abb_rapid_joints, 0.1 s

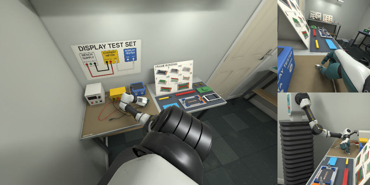R joints 11 22 67 -25 -110 152, 299 -550 18, 0 -49 -87, -91 -36 21, 0, tips 24 47 122, 21 72 125, 6 44 74, -10 40 66, -21 39 60. Torso joints 455. Base. Head -55 46. Camera 37 -71 706, 40 -57 -72, -82 -57 0
MoveAbsJ [10.9,21.8,67.0,-25.3,-109.9,152.2], vmax, fine, tool0;
g_MoveTo 0.0;
Set_thumb [23.7,47.4,121.5];
Set_index [20.6,72.0,125.3];
Set_middle [5.7,43.6,74.3];
Set_ring [-9.9,40.4,66.1];
Set_little [-21.3,38.8,59.6];
Set_torso [454.8];
Set_base [0.0,0.0,0.0];
Set_head [-55.1,45.9];

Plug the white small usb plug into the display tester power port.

MoveAbsJ [11.1,21.3,65.4,-25.5,-108.5,153.0], vmax, fine, tool0;
Set_thumb [23.9,47.6,121.5];
Set_ring [-9.9,40.6,66.1];
Set_little [-21.0,38.8,59.7];
Set_base [-0.1,0.0,0.0];
